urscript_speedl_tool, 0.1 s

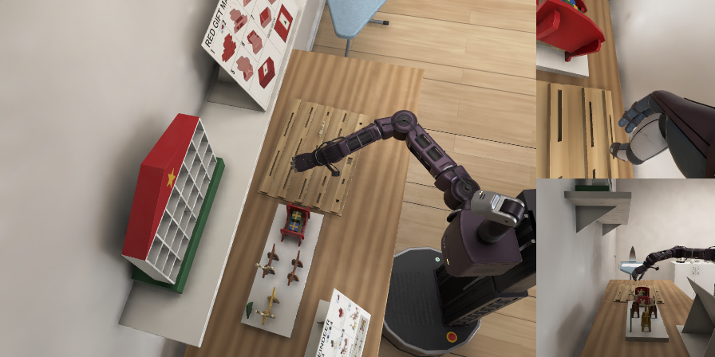R 1 1645 814, -14 90 41, -95 0 -32, 23, tips 12 21 104, 18 57 106, 3 57 105, -10 58 103, -23 59 92. Base. Camera 1794, -7 90 42, 100 8 0

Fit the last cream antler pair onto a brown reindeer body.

speedl(in_tool([-0.176, -0.146, 0.129, 0.28, 0.18, 0.56]), a=5)
rq_move(182)
set_thumb([0.000, 0.000, 0.000])
set_index([0.000, 0.000, 0.000])
set_middle([0.000, 0.000, 0.000])
set_ring([0.000, 0.000, 0.000])
set_little([0.000, 0.000, 0.000])
set_base([0.000, 0.000, 0.00])
